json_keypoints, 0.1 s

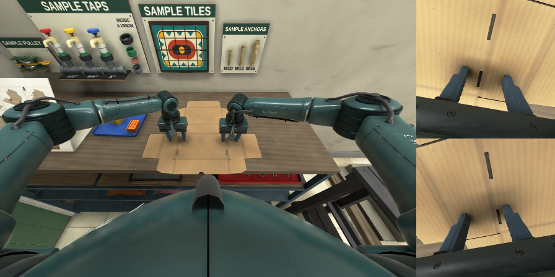R 521 -102 816, 10 0 -100, 0 100 0, 54. L 525 145 815, 2 0 -100, 1 100 0, 55. Base. Head 0 50. Camera 105 0 1314, 64 0 -76, 0 -100 0
{"right": {"points": [509.5, -102.1, 935.4, 521.3, -138.9, 815.8, 521.2, -64.4, 816.1]}, "left": {"points": [522.3, 145.0, 935.2, 524.9, 182.3, 815.2, 524.1, 107.6, 815.2]}, "base": [0.0, 0.0, 0.000], "head": [0.000, 0.871]}

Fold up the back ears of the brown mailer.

{"right": {"points": [498.3, -107.3, 928.5, 508.2, -144.5, 808.8, 508.5, -69.7, 809.0]}, "left": {"points": [511.6, 141.0, 927.2, 512.8, 178.2, 807.2, 511.9, 103.7, 807.2]}, "base": [-0.1, 0.1, 0.000]}
